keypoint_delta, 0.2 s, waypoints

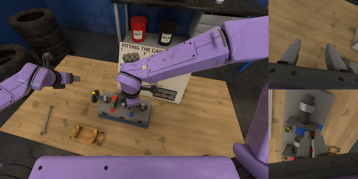R -12 459 216, -1 100 0, 24 0 -97, 12. L -329 434 360, 0 79 62, 100 0 0, 58. Base. Head 0 56. Camera 611, 0 83 56, 100 0 0

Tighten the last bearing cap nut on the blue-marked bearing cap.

R500500501510500516493500484 L500500501 B500500500
